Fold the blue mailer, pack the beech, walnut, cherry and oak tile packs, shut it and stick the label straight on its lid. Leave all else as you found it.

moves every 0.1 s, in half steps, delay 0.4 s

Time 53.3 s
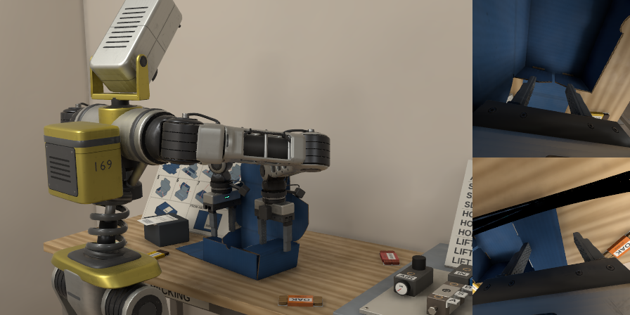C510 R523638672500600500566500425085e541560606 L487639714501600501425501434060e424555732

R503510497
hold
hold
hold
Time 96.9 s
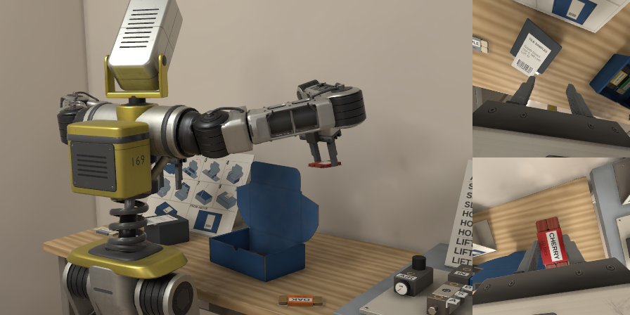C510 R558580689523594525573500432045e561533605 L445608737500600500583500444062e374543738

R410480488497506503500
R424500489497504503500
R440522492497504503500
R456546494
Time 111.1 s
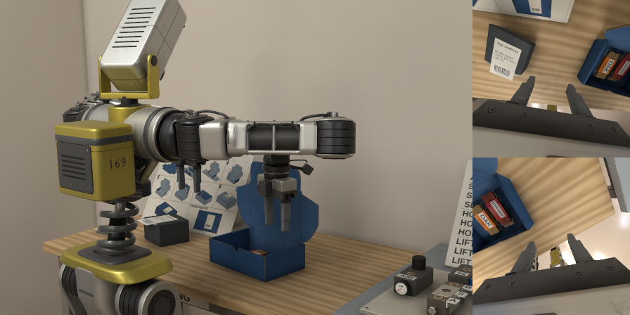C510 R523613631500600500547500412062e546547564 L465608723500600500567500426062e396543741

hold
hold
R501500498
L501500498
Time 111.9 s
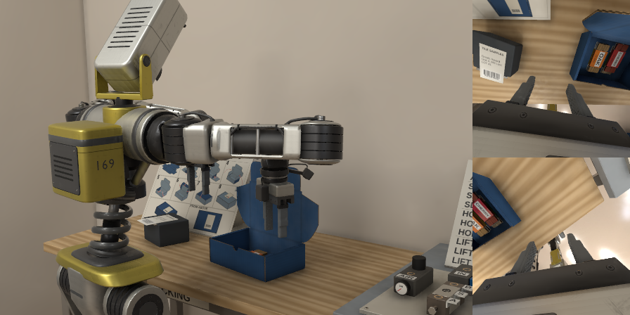C510 R522613624500600500541500409062e541547555 L469608719500600500563500422062e401543741

R539492554519440497500 L539506523496554470500
R539492554519440497500 L539506523498556468500
R539490554520440495500 L539504523498556468500
R537490554520440495500 L538502521498556470500
R537490554520438495500 L536502520498556470500
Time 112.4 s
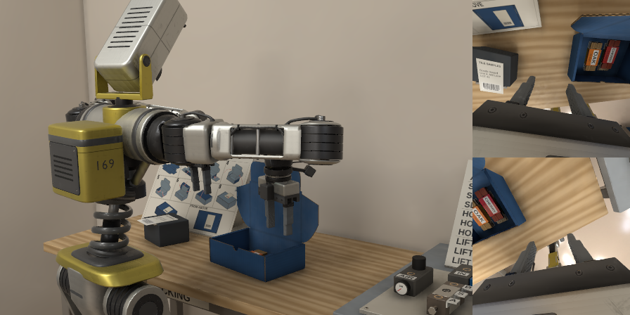C510 R527612630501600508562506422062e541547556 L474609722512599497544492410062e397546742

R537490552520438495500e505496518 L536504520496556468500e498516499
R536492551520440495500 L536504520496556468500
R536490551520440495500 L536502518498556468500
R534490551520438495500 L534502518498556468500
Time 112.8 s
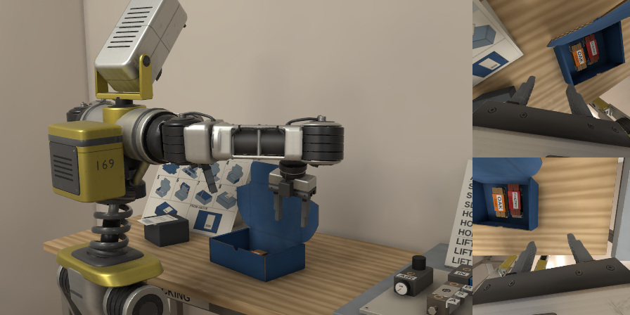C510 R535610642496597522590513458062e542548558 L482609727530594485500485401062e394550741

R534490551520438495500 L532502519498556468500
R534490549520440495500 L533502517498556468500
R534490549520440495500 L529502516498552470500
R534492549519438497500 L518502509499532481500
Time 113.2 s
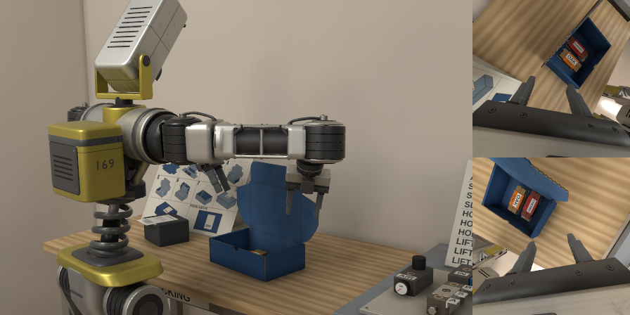C510 R543608653486594533599513505062e544549565 L490610731542585467456487411062e397556741

R531492546519442497500e504510561
R520494526513464497500 L500500500502502499500
R508496508
hold
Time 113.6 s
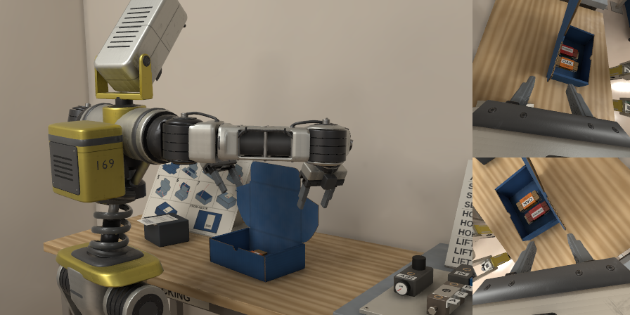C510 R551606664473589537587506550062e546552576 L497610735543574449424498434062e405562740

hold
hold
hold
L499500502
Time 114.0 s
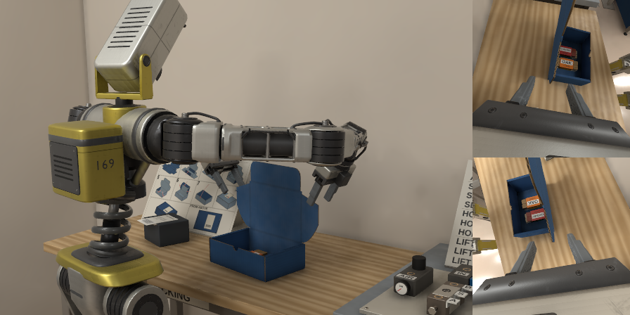C510 R554605669465586537574501568062e546553582 L497611734543574448423500436062e405562740

R502500501
hold
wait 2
R490520507501502498478 L510516486500496500478
R481540516501504498500 L520534474500492500500
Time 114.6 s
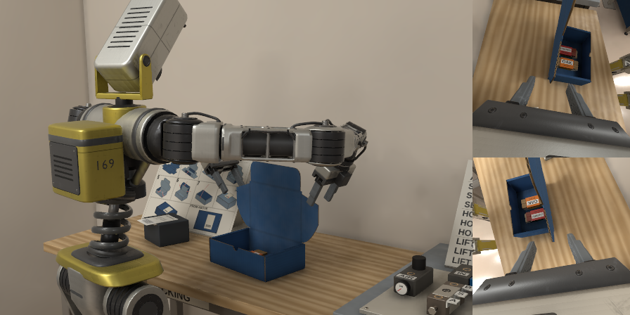C510 R554605669466586537574501567062e546553582 L497611735543574448423500436062e405562740

R481548517500504500500 L522540473500494500500e511510497
R485540517 L521534477
R491524510 L512520487
hold
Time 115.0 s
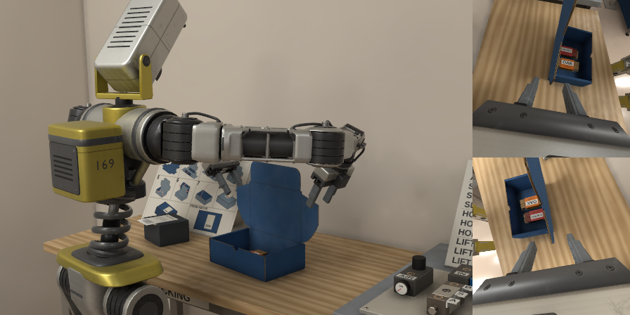C510 R552609670467587537575500566040e546554582 L499614732544574450425500434040e406564740

L500500500
hold
hold
hold
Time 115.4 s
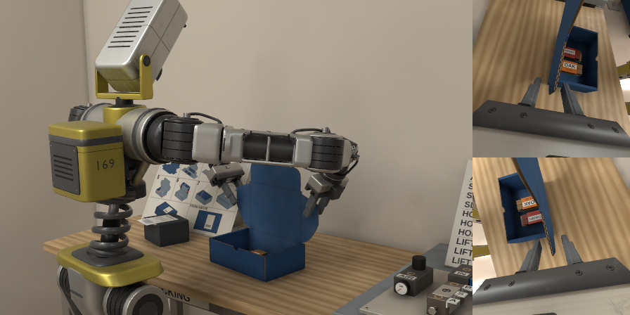C510 R550615673467587538575500566040e546557584 L502619729545574450426500433040e408565739

R500500500500500500460 L500500500500500500460
hold
hold
hold
hold
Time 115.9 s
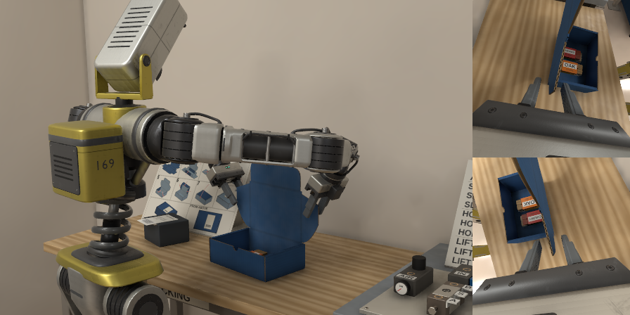C510 R550615673467587538575500566040e546557584 L502619729545574450426500433040e408565739

hold
hold
hold
R497500497500516500500 L497500497500486500500
